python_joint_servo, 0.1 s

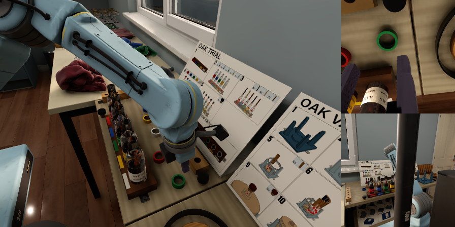R joints -10 46 -51 90 29 68 106, 612 -195 103, 17 0 -99, 2 -100 0, 47. Torso joints 405. Base. Camera 460 -444 477, 33 73 -60, 91 -41 1
arm.servo_j([-0.174, 0.803, -0.893, 1.565, 0.508, 1.179, 1.843])
arm.gripper.move(0.047)
torso.move(0.405)
base.move(0.000, 0.000, 0.000)

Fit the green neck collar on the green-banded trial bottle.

arm.servo_j([-0.159, 0.857, -0.851, 1.613, 0.611, 1.074, 1.817])
